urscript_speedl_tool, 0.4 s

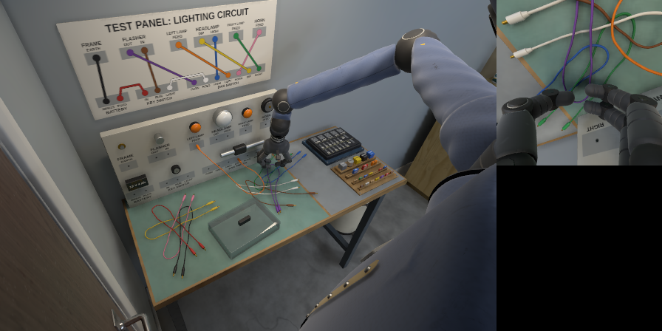R 137 872 954, -1 99 16, -100 -2 3, 14, tips 0 -19 159, 15 18 160, -15 18 160. Base. Camera 912, 2 68 74, 100 -3 0

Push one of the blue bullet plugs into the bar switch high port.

speedl(in_tool([0.001, 0.056, 0.029, 0.01, -0.05, -0.11]), a=5)
rq_move(230)
set_thumb([0.000, 0.000, 0.000])
set_index([0.000, 0.000, 0.000])
set_middle([0.000, 0.000, 0.000])
set_base([0.000, 0.000, 0.000])
